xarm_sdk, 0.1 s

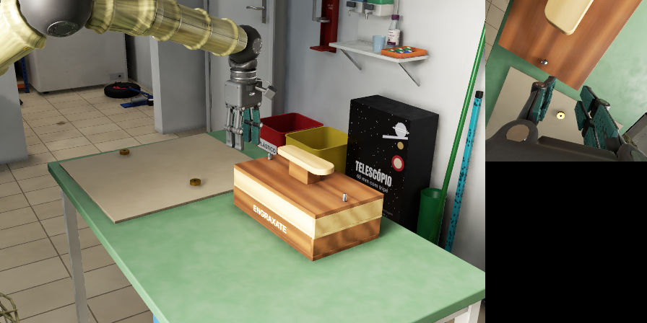R 828 -345 170, -1 -1 -100, -92 -39 1, 46. Camera 291 -1533 633, 38 85 -37, 91 -41 0
arm.set_servo_cartesian([828.2, -345.0, 169.8, 179.3, -0.6, -67.3])
arm.set_gripper_position(348)

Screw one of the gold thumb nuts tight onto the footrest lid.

arm.set_servo_cartesian([802.0, -304.7, 144.4, 179.1, -0.1, -61.8])
